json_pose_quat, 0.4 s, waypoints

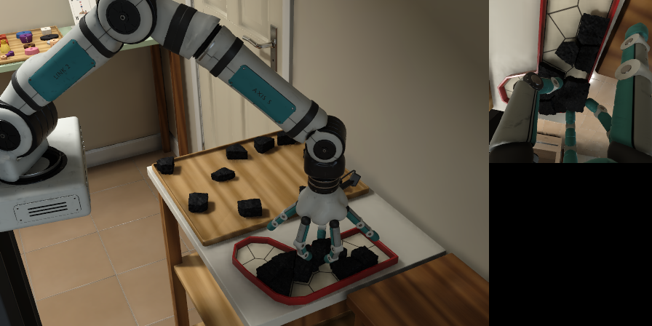R 601 -269 96, 0 1 -100, -48 -88 -1, 53, tips 0 -34 147, 109 -36 133, 20 29 147, -21 28 147, -106 -34 135. Base. Camera 217 -1089 849, 23 82 -52, 96 -29 -3
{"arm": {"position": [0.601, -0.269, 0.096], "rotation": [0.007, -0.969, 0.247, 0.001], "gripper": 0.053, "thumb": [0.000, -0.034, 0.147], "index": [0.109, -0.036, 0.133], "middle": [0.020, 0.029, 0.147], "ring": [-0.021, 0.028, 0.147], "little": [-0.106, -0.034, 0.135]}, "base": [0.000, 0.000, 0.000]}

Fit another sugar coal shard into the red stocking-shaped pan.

{"arm": {"position": [0.602, -0.286, 0.095], "rotation": [0.002, -0.953, 0.302, 0.001], "gripper": 0.038, "thumb": [0.000, -0.030, 0.146], "middle": [0.018, 0.024, 0.146], "ring": [-0.019, 0.027, 0.146]}}
